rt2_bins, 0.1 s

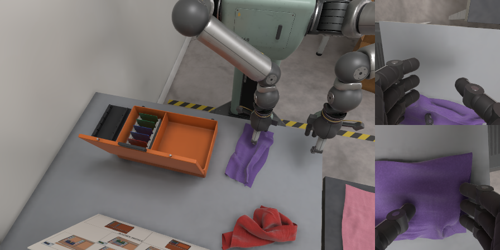R 396 65 18, -2 2 -100, -99 15 2, 56, tips 0 -37 144, 23 36 146, 0 36 147, -23 35 146. L 448 245 123, 0 0 -100, 100 -1 0, 44, tips 0 32 145, 23 -31 147, 0 -30 147, -23 -30 147. Base. Camera 959 26 896, -51 -23 -83, -29 95 -9

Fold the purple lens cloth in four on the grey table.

0 128 128 128 128 129 128 148 128 130 128 128 127 128 128 127 127 128 128 128 128 128 128 128 128 128 165 128 128 128 128 128 128 128 128 128 128 128 128 128 128 128
